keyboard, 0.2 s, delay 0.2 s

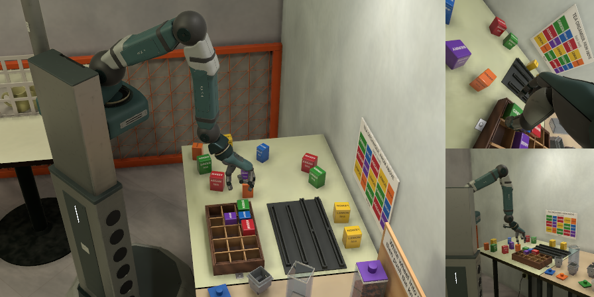R 40 1244 1425, -5 98 -20, 100 5 -4, 33, tips 15 14 124, 15 80 125, 6 43 73. Base. Camera 1356, -1 60 80, 100 2 0

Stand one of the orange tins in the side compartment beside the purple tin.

> d9 f8 w24 i3 e1 l1 x1
